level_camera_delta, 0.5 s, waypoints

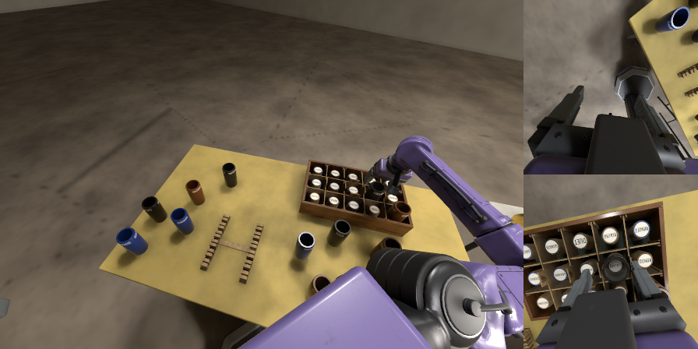R 425 564 457, 7 96 27, 96 0 -27, 72. L -489 400 27, 0 100 0, 87 0 48, 94. Base. Head -29 49. Camera 702, 0 75 66, 100 0 0

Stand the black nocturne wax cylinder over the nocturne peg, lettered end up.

R300476539499500500500 L499500500 B500500500 E500500
